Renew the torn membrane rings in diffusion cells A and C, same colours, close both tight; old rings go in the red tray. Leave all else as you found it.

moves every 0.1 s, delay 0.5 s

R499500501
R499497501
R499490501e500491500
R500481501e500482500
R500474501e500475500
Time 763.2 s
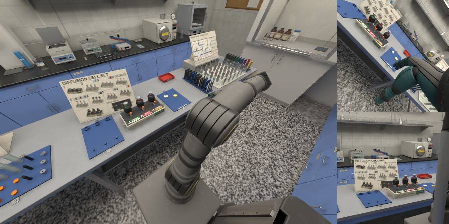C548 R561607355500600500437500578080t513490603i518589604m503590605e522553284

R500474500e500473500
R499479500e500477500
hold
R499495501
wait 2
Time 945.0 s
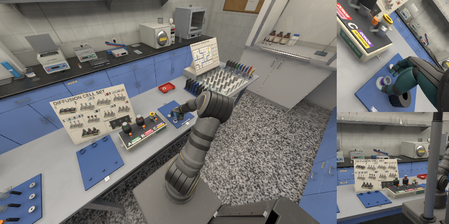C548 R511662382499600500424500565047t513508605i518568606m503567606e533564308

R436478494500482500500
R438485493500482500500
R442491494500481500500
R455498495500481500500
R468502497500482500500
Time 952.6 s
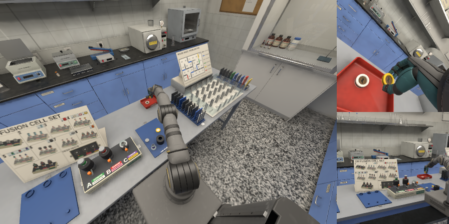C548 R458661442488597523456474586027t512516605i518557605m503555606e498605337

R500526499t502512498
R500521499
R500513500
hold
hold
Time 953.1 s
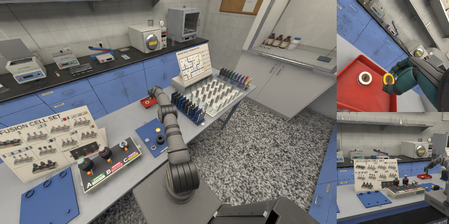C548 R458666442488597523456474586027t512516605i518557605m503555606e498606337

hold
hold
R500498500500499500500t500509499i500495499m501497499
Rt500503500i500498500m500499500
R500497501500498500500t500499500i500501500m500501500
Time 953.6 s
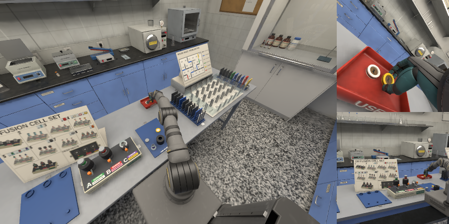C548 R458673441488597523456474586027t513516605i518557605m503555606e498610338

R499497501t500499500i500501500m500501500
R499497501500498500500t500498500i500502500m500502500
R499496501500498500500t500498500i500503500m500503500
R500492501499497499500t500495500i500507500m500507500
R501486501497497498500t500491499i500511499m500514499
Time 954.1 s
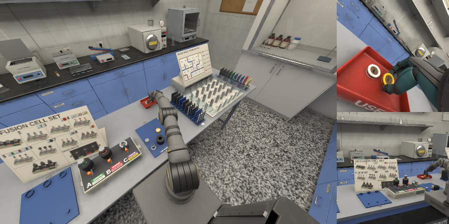C548 R458672442488597523455474586029t513515605i518558606m503555606e499610338

R502477499496496498500t500489500i500514500m500515500
R505471495495496498500t500493500m500512499
R516474487495497498500t500497500i500506500
R527483477495497497500
R537492468496497497500t500501500
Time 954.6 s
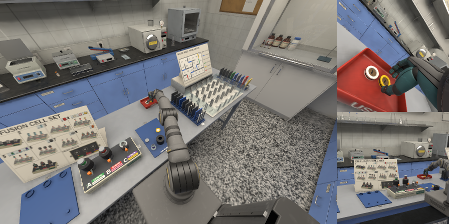C548 R458669442488597521452476584046t513508605i518567605m503566606e498612338

R543497460496496497500
R547500456495496497500
R549502455494496497500
R549504455494496497500
R549505456494496497500
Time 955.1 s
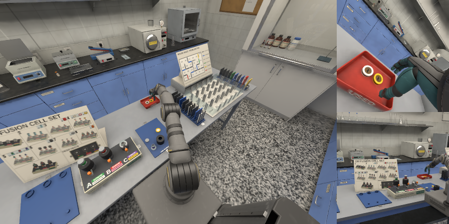C548 R466662436491598515448483583059t513503605i518575605m503575605e504597336

R548507457495496496500
R544508461495496496500
R536510468495496496500
R527511477494496497500
R516509486495496497500
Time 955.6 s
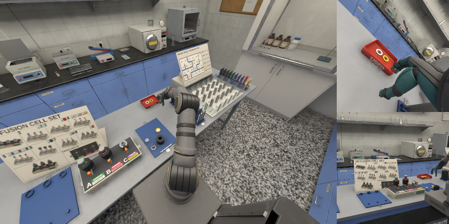C548 R486662418494600508443490581059t513504605i518575605m503575605e521580328

R508506493
hold
hold
hold
hold
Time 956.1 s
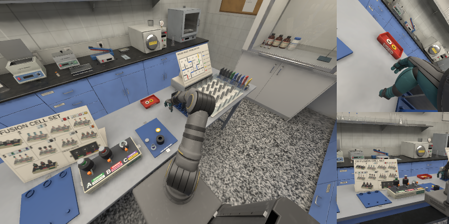C548 R500667406500600501437499578059t513504605i518575605m503575605e529576323

B497507500
B491518500
B484531500
R499498497 B479542500
B475550500
B474554500
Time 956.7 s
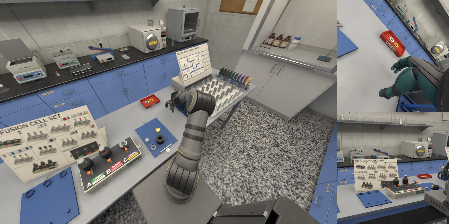C548 R500668405500600500437500578059t513504605i518575605m503575605e529576322

B473554500
B475551500
B478544500
B483535500
B489523500
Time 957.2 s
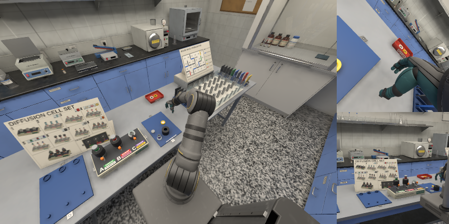C548 R501667405500600500437500578059t513504605i518575605m503575605e529576323

hold
hold
hold
hold
hold
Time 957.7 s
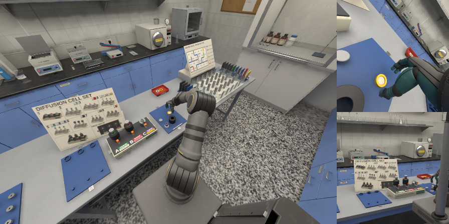C547 R501667406500600501437500578059t513504605i518575605m503575605e530576324

R499506500t500504500i500495500m500495500
R499512501
R498515501i500495500m500495500
R499515501t500504500i500495500m500495500
R499511500t500504500i500495500m500495500
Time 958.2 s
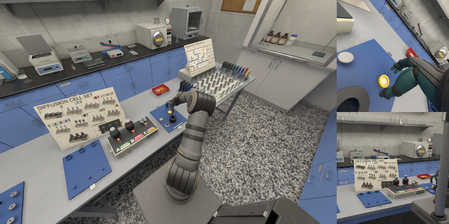C548 R501667405500600500437500578059t513504605i518575605m503575605e529576323

R500508500i500495500m500495500
Rt500504500i500495500m500495500
Rt500504500i500495500m500495500
Rt500504500i500495500m500495500
Rt500504500i500495500m500495500
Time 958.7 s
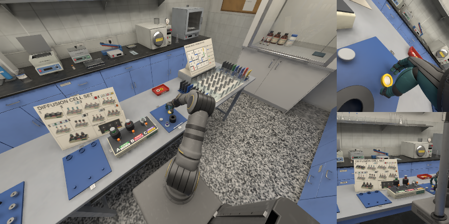C548 R500672405500600500437500578046t513509605i518568605m503567605e530579325

Rt500504500i500495500m500495500
Rt500505500i500495500m500495500
Rt500500499i500495500m500495500
Rt500503500i500498500m500499500
Rt500509499i500496499m500499499
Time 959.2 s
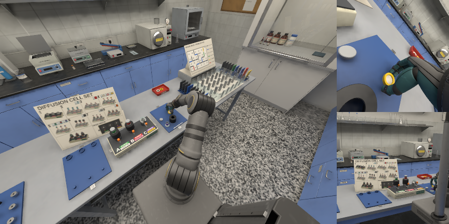C548 R501673405500600500437500578033t513514605i518560605m503560605e530580325

Rt501516498i500494498m500498499
R499496500500497500500t501516496i499492497m501497498
R499489500500492500500t501516496i499490497m501494498
R496477497500487500500m501493498
R491464493500484500500t501510499i500492499m500494499
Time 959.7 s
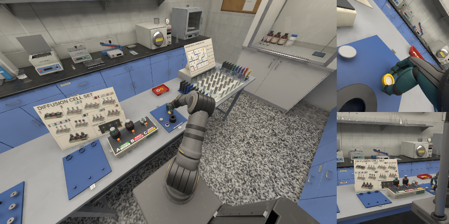C548 R501673405500600500437500578029t513516605i518557606m503557605e530579325

R481456485500483500500
R470454476500483500500t501511498i500492498
R460458468499483500500t501514497
R453464463499483500500t501516496i499492497m500495498
R449471460499483500500i499491498
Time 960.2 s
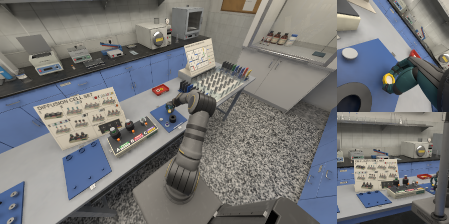C548 R499665404500600501427500568028t513516605i518557605m504557606e531578323

R447476458499483500500m500494498
R446481457499483500500
R445484457499483500500t501515497
R446489458500483500500
R449492460500483500500
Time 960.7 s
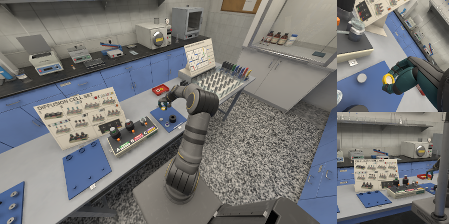C548 R484651392500600501414500550027t513517604i518557605m503557606e526567315

R457497466500483501500t501513497i500492497m501495498
R468501475499483501500t501511498i500493498
R480504485499486500500
R490503493499491500500
hold
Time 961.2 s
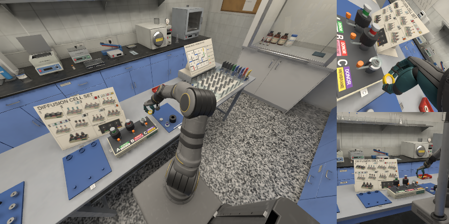C548 R460644373501600501403501526027t513517604i518557606m503557606e520561308

hold
R500500500
hold
hold
R501503501
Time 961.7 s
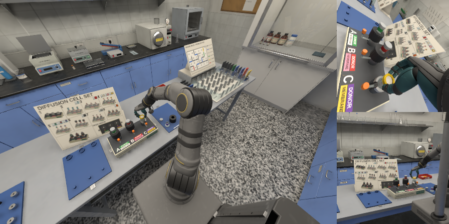C548 R453645367500600500401500511028t513516604i518556605m504557605e518562310

R502506501
R502507501
R501507501
R500505500
R500504500
R500503500
hold
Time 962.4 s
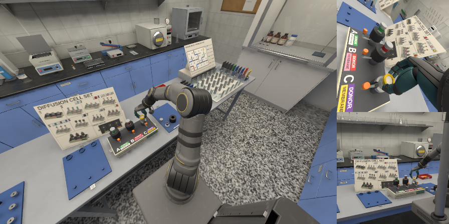C548 R454647367500600500401500511028t513516604i518556605m504557605e518562310

hold
hold
Rt501509499i499495499m500497499
R500500500500501500500t500503500i500498500m500499500
Rt500499500i500501500m500501500
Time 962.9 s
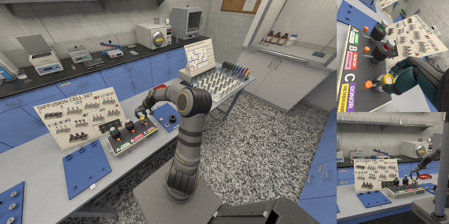C548 R454648367500600500401500511028t513516604i518556605m504557605e519563311

R500500500500502500500t500499500i500501500m500501500
Rt500499500i500502500m500502500
R500499501500503500500t500498500i500503500m500503500
R500493501500507500500t500495500i500507500m500507500
R502487501501512500500t500491500i500512500m500512500
R511482501501516500500t500494500
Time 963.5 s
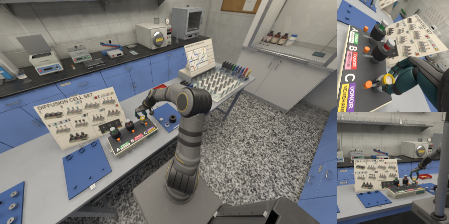C548 R454648367500600500401500512031t513514605i518558606m504558605e518563311

R523481502500518500500t500498500
R541486504500519500500
R555494506500519500500
R563504507500519500500
R566512507500519500500
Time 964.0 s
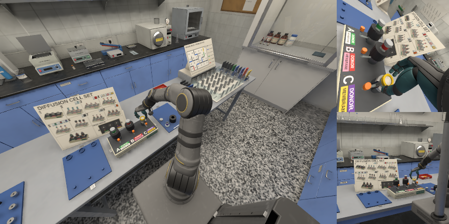C548 R454646367500600500402500521046t513508605i518567606m503567606e518560306

R564521507499518500500
R560529506499518500500
R549537505500518499500
R537542504500519499500
R522539503500519499500
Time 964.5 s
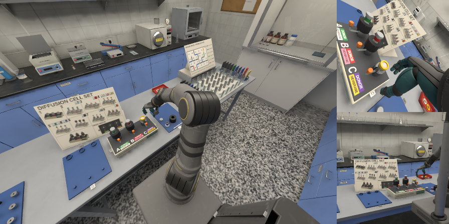C548 R473643370500600501411499546050t513508605i518571606m503571605e520555296

R511531501500518500500
R504519500500513500500
hold
hold
hold
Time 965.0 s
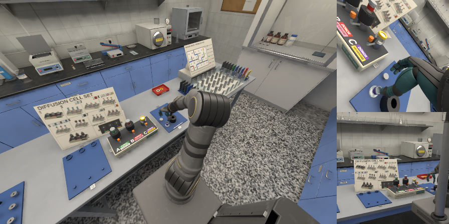C548 R494656372500600500427500568050t513508605i518571606m504571605e527558300

hold
R499504501t500503500i499498500m500497500
R499509501500500499500t500505500i499496500m500495500
R499512501m500495500
R500513500t500505500i500496500m500495500
